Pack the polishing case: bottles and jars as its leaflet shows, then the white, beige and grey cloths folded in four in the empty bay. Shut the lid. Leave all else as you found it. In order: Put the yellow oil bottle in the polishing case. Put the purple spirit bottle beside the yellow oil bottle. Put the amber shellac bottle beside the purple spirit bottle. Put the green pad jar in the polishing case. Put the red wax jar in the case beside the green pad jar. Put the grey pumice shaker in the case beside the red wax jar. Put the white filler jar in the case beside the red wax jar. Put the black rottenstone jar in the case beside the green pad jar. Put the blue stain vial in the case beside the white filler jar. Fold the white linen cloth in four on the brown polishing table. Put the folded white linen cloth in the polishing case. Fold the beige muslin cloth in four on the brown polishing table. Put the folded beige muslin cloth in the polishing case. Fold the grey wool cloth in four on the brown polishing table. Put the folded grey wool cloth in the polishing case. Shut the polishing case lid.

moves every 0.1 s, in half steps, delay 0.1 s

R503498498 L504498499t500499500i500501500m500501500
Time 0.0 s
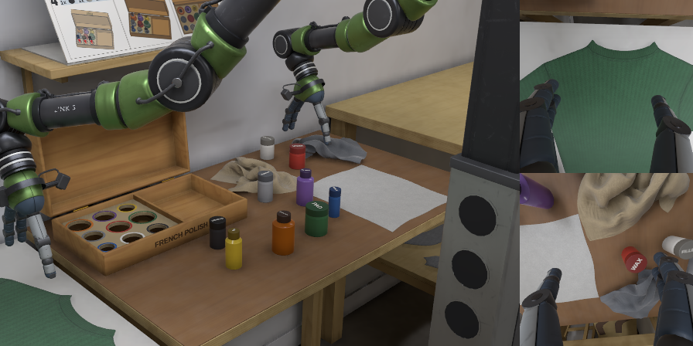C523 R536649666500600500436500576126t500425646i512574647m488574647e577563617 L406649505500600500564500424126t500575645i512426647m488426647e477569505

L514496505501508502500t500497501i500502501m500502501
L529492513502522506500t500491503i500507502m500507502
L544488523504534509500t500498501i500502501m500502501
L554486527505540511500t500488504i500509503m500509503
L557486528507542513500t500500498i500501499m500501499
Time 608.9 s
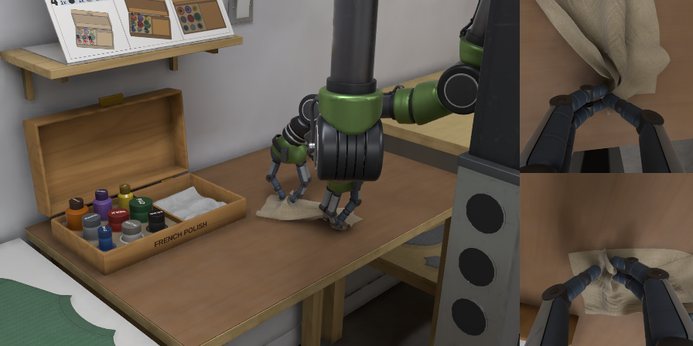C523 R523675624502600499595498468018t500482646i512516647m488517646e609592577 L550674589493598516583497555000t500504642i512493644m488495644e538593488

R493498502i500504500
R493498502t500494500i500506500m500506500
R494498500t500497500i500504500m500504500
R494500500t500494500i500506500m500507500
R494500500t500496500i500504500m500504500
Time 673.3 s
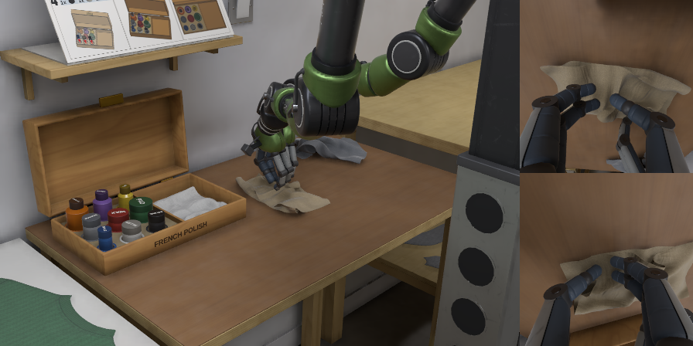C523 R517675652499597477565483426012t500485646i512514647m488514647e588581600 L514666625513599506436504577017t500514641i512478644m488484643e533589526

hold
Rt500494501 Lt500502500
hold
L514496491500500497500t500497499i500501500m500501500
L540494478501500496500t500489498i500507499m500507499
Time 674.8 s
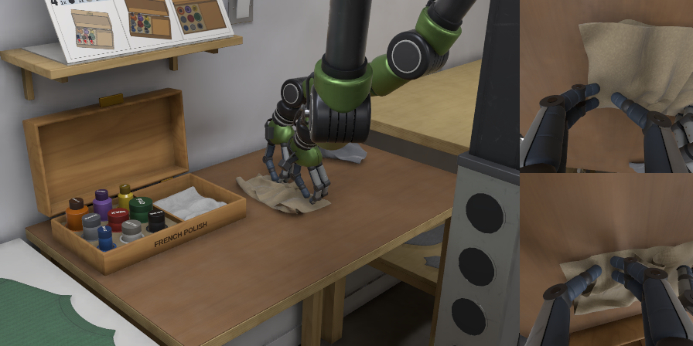C523 R517675652499597477565483426012t500485645i512514647m488514647e588581600 L536674621517598506436506577014t500515644i512483645m488483646e538590522

R493504510500504500500 Lt500505502
R490504513500506500500 Lt500507502i500497501
R489504514 Lt500507502i500497501
R489504514500504500500 Lt500507502i500497501m500499500
R488504516 Lt500507502
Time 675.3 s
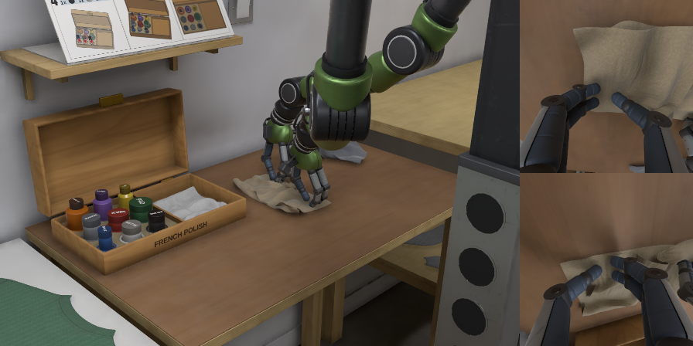C523 R516675654498597477563484425012t500485645i512514647m488514647e585579602 L536676621517598507436506577016t500516644i512483646m488483646e538590523

R489502514501502499500 Lt500507502
R488502516501502499500 Li500497501
R488504516 Lt500507502
R488504516500502500500 Lt500506502i500498501
R488502516500504500500 Lt500503501
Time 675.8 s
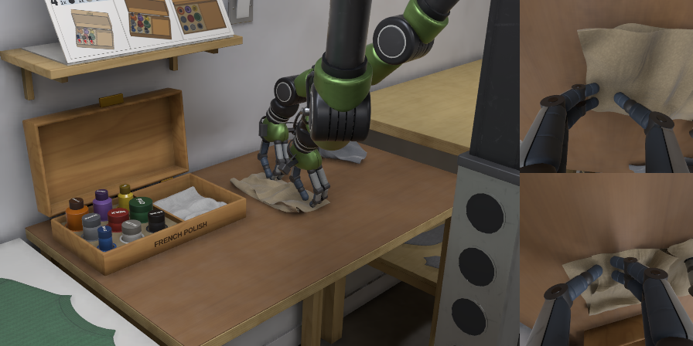C523 R513675658498597478562484423011t500486645i512514647m488514647e580574607 L536675621517598507436505577021t500520645i512481647m488482646e538590523

R488502516t500492502 Lt500496499i500504499m500503499
R489502514501502499500 Lt500492498i500506498m500506499
R493500510503502500500t500491503e452434543 Lt500490497i500508497m500507498
Rt500490503e466450531 Lt500493498i500505499
R501500499e481470518 Lt500498499m500502499
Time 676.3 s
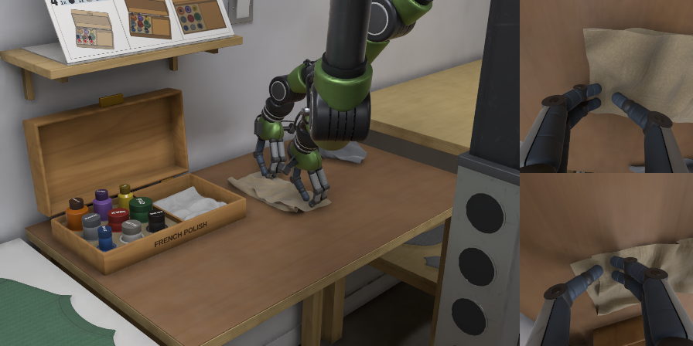C523 R510675662498598478561484422011t500486645i512514647m488514647e571563615 L536676621517598507436506577011t500515644i512486645m488487645e538590523

Lt500501501i500500501m500499501
Rt500491503 Lt500503501i500499501
R504500496 Lt500503502i500498502m500498501
hold
Li500497502
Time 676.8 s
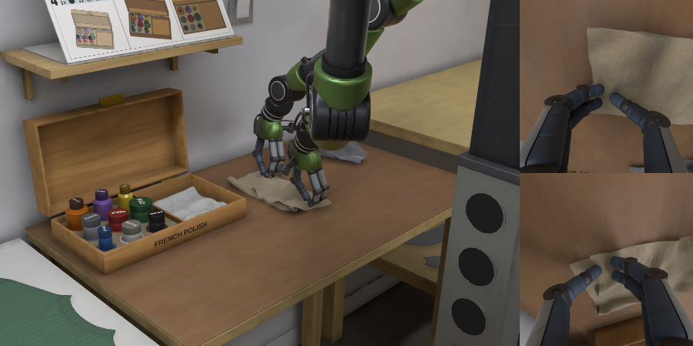C523 R510675662498598479560485422013t500484646i512514647m488514647e568558618 L536676621517598506436506577008t500513644i512489644m488488646e538590523

Lt500502501
R503502497t500490502i500503500m500503500
R503500497t500489502e537558466 L500504497m500499501
R508492491e565592440 Lt500503501
R512488487501500501500 L500506497
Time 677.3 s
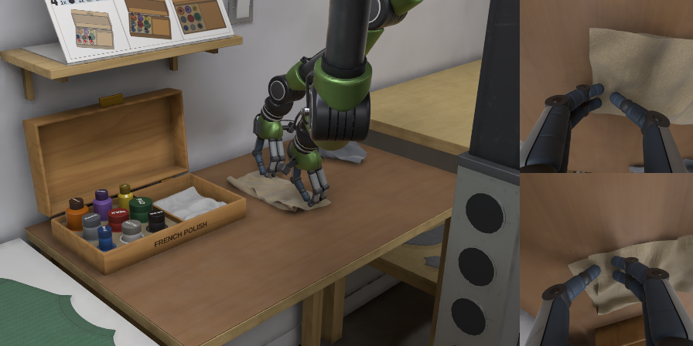C523 R510675662498598479560485422017t500482646i512516647m488516647e569560617 L536676621517598506436506577009t500514644i512488645m488487646e538590523

R514482485t500490501i500503500m500503500
R508480488503500503500t500495500i500503500
R505482491t500501498i500505500m500505500
R501488493504500501500t500504498i500504500
Rt500501499i500506500m500506500
